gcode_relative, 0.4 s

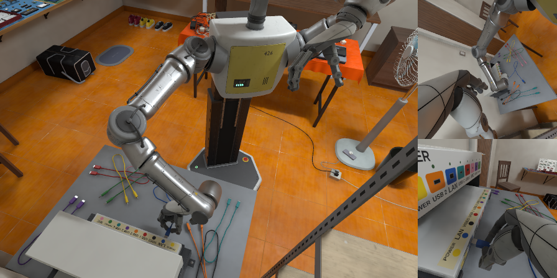R 565 -411 54, 37 -24 -90, -59 -81 -3, 1, tips 18 39 122, 19 63 123, 7 49 68, -11 46 60. L 441 29 566, 50 0 -86, 13 99 8, 104, tips 9 10 133, 25 -112 135, 7 -113 135, -11 -113 131. Base. Camera 879 -369 923, -63 17 -76, 21 98 4

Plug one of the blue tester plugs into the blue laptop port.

T1 G91 G1 X2.9 Y-2.3 Z-0.1 A0.0 B0.0 C0.0 S0.0
T1 M100 (thumb) 0.0 -3.0 1.9
T1 M100 (index) -1.0 2.8 1.1
